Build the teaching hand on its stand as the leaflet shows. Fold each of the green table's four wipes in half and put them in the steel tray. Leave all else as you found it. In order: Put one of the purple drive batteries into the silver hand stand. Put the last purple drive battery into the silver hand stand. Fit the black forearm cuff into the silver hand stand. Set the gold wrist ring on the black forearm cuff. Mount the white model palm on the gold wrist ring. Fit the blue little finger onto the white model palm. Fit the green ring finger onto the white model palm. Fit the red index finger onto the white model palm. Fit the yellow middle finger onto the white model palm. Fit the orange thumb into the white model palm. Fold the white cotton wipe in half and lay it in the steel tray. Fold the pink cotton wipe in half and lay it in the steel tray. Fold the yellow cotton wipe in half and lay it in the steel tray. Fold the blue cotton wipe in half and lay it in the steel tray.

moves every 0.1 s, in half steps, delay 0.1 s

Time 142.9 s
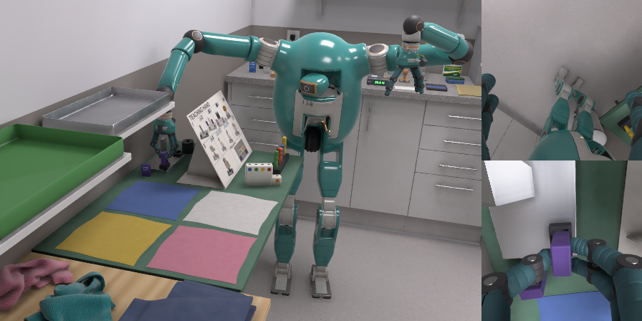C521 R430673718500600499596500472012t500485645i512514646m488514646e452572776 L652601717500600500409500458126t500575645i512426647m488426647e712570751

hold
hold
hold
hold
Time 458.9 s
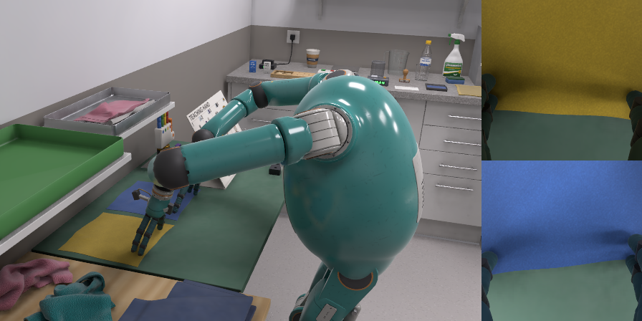C521 R459686646474596510529498596126t500424645i512574647m488575647e518604695 L438685581472596505527503596126t500577645i512426646m488425647e466602509

R541506489m500499500 L541506489t500498501m500502501
R541506489t500503501 L542504487m500502501
R541506489 L542504487
R541504489503498499500 L541506489t500498501
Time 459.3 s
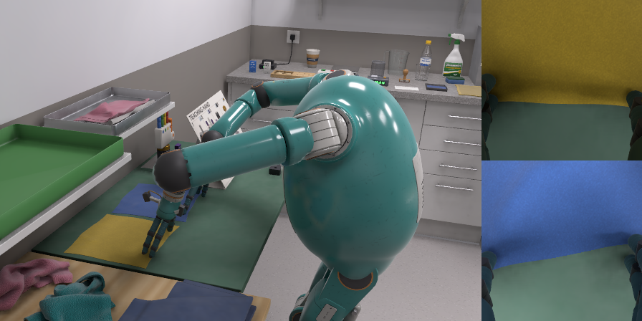C521 R466686643473596510529499596126t500424645i512574647m488574647e520605697 L446685579472596506527502596126t500576645i512426646m488425646e467602506

R543506490 L541506489
R540506490t500502501 L542506487m500503501
R541506489m500501499 L542506487t500498500
R540504490t500502501 L542506487
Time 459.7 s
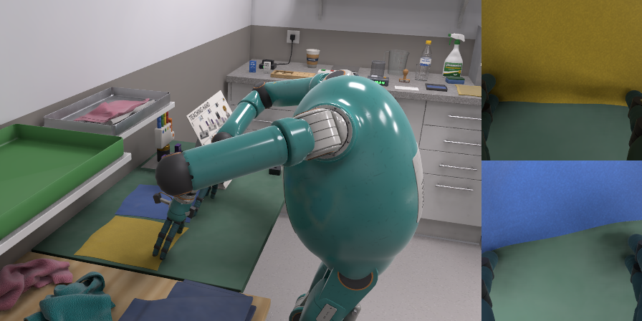C521 R474686641473596510529498596126t500425645i512574647m488574646e522606698 L453685577472596506527502596126t500575646i512426646m488426647e468603503

R541504489 L544506488m500502501
R540506490 L544506488
R540506490m500500501 L542506487
R540506490 L539506488
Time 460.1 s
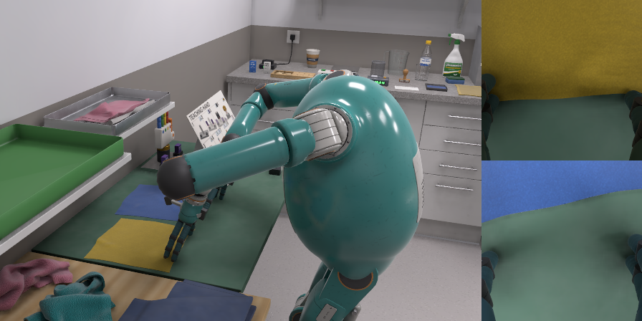C521 R482687639473596510529498596126t500424645i512574647m488575646e524607699 L461685575472596505527503596126t500574646i512426646m488426647e469604502

R540506490m500499501 L539506488t500500501
R541506489m500498501 L542506487t500501500
R543506490t500503501 L544506488
R543506490m500497501 L542506487
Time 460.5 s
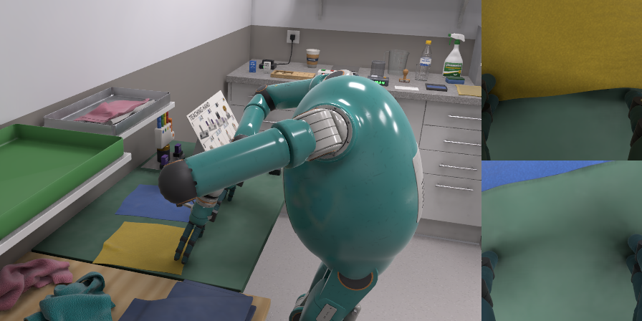C521 R489686636473596510529498596126t500424645i512574647m488575646e525609700 L469686572471596505527503596126t500575646i512426646m488426647e470606500

R543506490 L542506487
R541506489 L544504488t500499500
R541506489 L544506488
R543506490 L541506489
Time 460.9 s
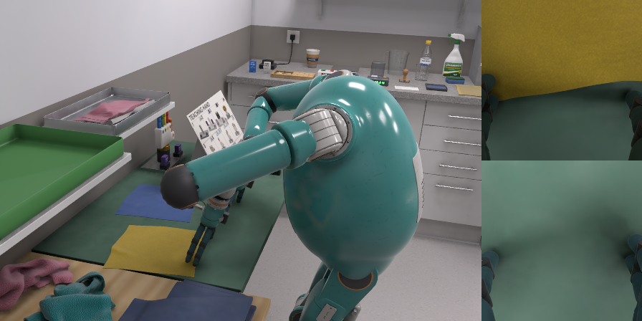C521 R497686634473596510529498596126t500425646i512574647m488574647e526612700 L477686570471596505527503596126t500575645i512426646m488426646e471609499

R543506490 L541504489m500503501
R537506491 L538504489t500499501
R532506492m500498500 L533506490
R526506493 L524506492m500503501
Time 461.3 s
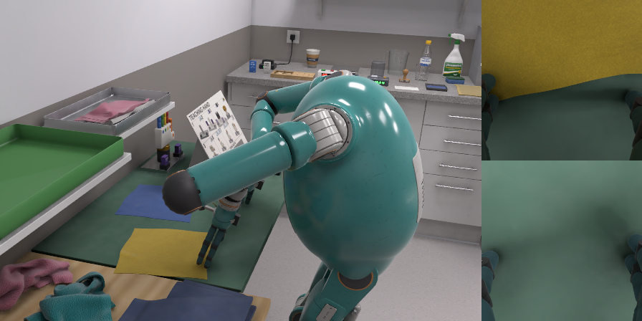C521 R504686632473596510529498596126t500425646i512574647m488574647e527614699 L484686568471596505527503596126t500575645i512426646m488426646e472612499

R519506496 L518504495
R511506498t500502501m500498501 L514504497
hold
hold
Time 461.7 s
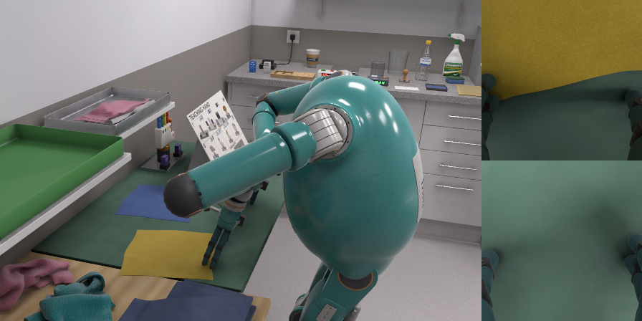C521 R507686631473596510529498596126t500425646i512574647m488574646e527615699 L487686567471596505527503596126t500575646i512426646m488426646e472612499

hold
R506500499m500499501 L504500498
R506496499 L503496499
R502488501 L502490501501500498500t500499500
R497480501500500500500t500504500i500496500m500496500 L499484502501498498500t500496499i500505500m500505500
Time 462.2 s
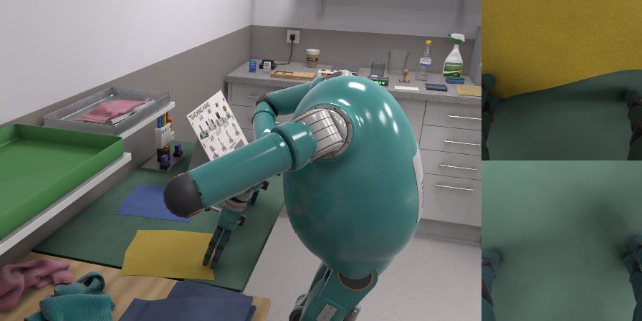C521 R508686631474596510529497596126t500426646i512574647m488573647e526615699 L487685567472596505527503596126t500575646i512426646m488427647e472612499

R493476500498506499500t500511499i500488500m500489499 L493480500502490497500t500489499i500512500m500511499
R491476496495514497500i500488500m500490499 L489478498503480495500t500489499i500512500m500510499
R487476491493518496500t500509499i500489500m500491499 L486480496504474493500t500490500i500511500m500510500
R482478488495518497500t500507500i500489500m500489500 L483482493504472493500t500492500i500511500m500511500
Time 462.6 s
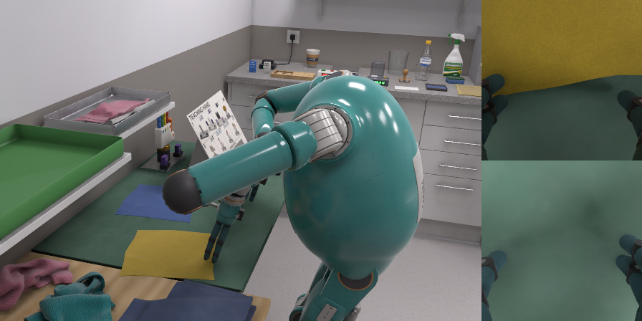C521 R506680631476597510535499594108t500437646i512562647m488562647e525612699 L486680567474597504517500598108t500563645i512439647m488439647e472609497

R478478483495518497500t500506500i500489500m500489500 L479482491506470494500t500494500i500512500m500512500
R474480478492518497500t500506500i500489500m500488500 L477482492507470493500t500494500i500511500m500511500
R470480476492518497500t500506500i500489500m500489500 L473482490505472492500t500494500i500512500m500511500
R469482475493518496500t500507500i500489500m500488500 L472484489504472493500t500493500i500512500m500512500
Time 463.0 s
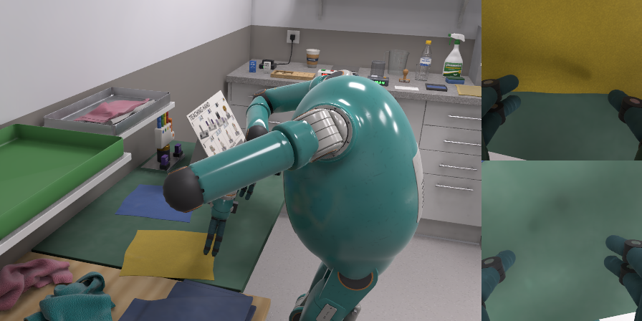C521 R501675627479597508547503588087t500445646i512549647m488549647e521612695 L481676565479598504495495600086t500555646i512452647m488452647e473605492

R467482474495520497500t500508500i500488500m500488500 L470484487504472493500t500492500i500512500m500512500
R467482474494520498500t500509500i500488500m500488500 L471486486505472492500t500491500i500510500m500510500e507474478
R467484474492518497500t500509500i500495500m500495500 L470486487507472493500t500491500i500505500m500505500
R467488474492518497500t500509500i500495500m500496500 L472488489506472494500t500491500i500504500m500504500
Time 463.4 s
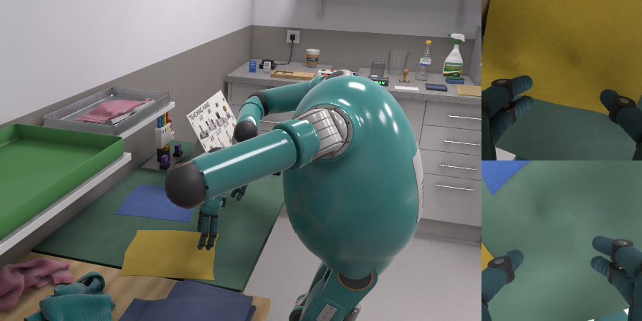C521 R494671621483598507560505580064t500454646i512535647m488535647e517611690 L475673562483599504473492596063t500545646i512465647m488465647e475600487

R467488474494518498500t500509500 L474488488504470493500t500489500
R469490475495518497500t500505499i500494499m500494499 L477490487504470493500t500494499i500507499m500507499
R469492475495520497500t500516497i500485497m500485497 L479492489503470495500t500498500i500501500m500501500
R470494476494522498500t500503500i500499500m500498500 L481494490502472497500t500495499i500503499m500503499
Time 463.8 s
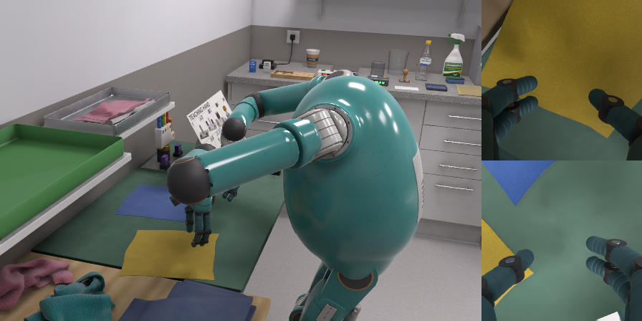C521 R487669615486599505571507570049t500464645i512530646m488530646e513612684 L469670560487599504452490587048t500535645i512470646m488470646e477597484

R471494479496524499500t500500501i500504501m500504501 L482492491502472497500t500498500i500498500m500498500
R471494479497524498500t500496501 L482492491502470497500m500498500
R472494477497522498500i500504500 L482492491502470497500
R472494477497522498500m500502500 L483494489501470498500
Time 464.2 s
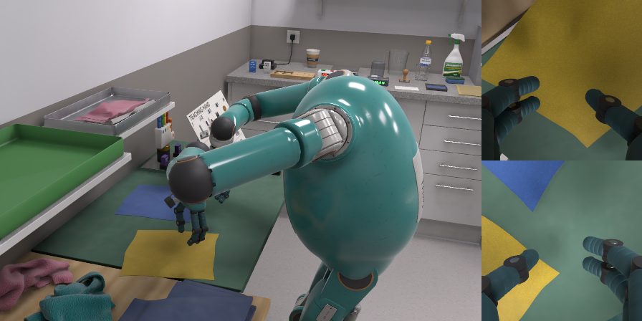C521 R480667610489599504582507557046t500467646i512531647m488531647e510612678 L465668558489599504434490574047t500533645i512469646m488469646e478596482

R469494477496524499500 L483494489501470498500
R469496477496524499500 L483494489502470497500
R471496479497524498500 L483494489502470497500
R470496476497524498500 L485494490501470498500e501490498
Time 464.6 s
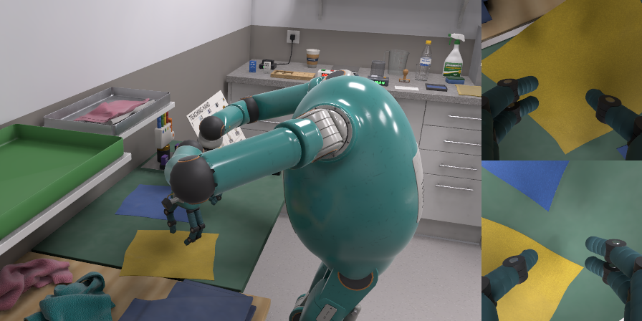C521 R474666605490599503591507541048t500467645i512532646m488532647e507613672 L462667555490599503418490557048t500533645i512469646m488469646e479595481

R470496476496522499500 L485494490499470497500
R470496476496522499500 L485494490502470497500
R469496477497522498500 L485496490502470497500
R469496475497524498500 L486496488502470497500
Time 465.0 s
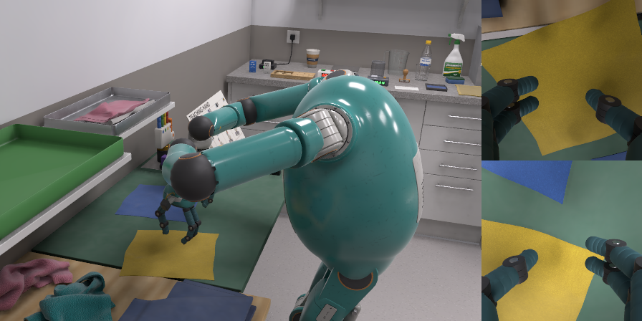C521 R467665600493600502597507524048t500467645i512532646m488532647e505612664 L458665553492600502407491537048t500533645i512469646m488469646e479594480

R470498476496524499500 L488498490501472498500
R469498477496522499500 L488498490501472498500
R473498480497520498500 L489498491501472498500
R476500482497518498500 L491498492501476498500
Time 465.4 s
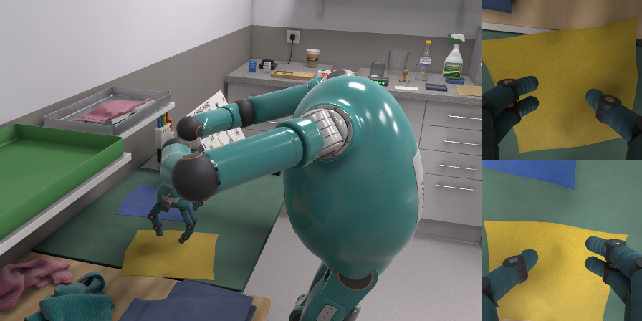C521 R460665595495600500600505507048t500467645i512532646m488532647e503611657 L456665551493600501401493516048t500533645i512469646m488469646e480593479

R483500486497514501500 L494500494501484498500
R488500490499510502500 L496500495501488498500
R493500496500504500500
hold
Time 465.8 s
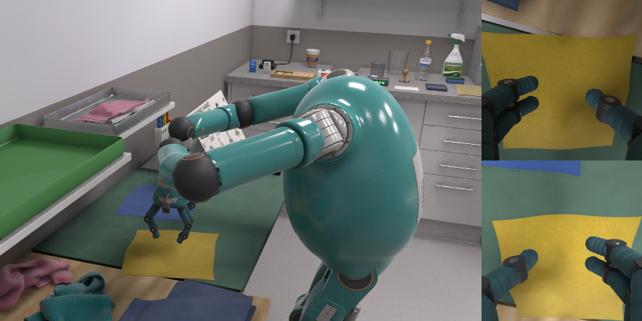C521 R457665592495600499600505497048t500467645i512532646m488532647e502611654 L454664550494600501400494503048t500533645i512469646m488469646e480593479

hold
R498508499 L498508499498500499500
R498518499 L496518495499500497500
R497530498499500497500 L496530492499500497500
